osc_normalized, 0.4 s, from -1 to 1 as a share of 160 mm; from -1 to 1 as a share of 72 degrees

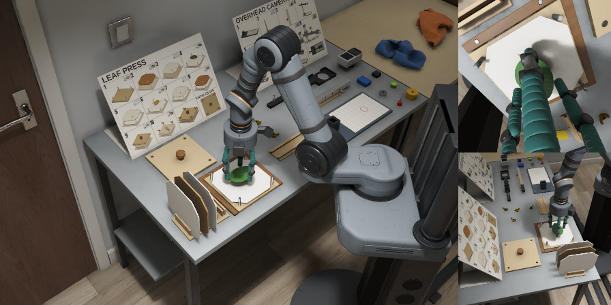R 435 -145 865, 0 -1 -100, 86 -50 0, 66. Base. Camera 376 953 2057, 6 -70 -71, -100 -9 1

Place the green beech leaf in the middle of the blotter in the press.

[-0.002, -0.013, -0.144, 0.000, 0.001, -0.006, -0.03, 0.000, 0.000, 0.000]
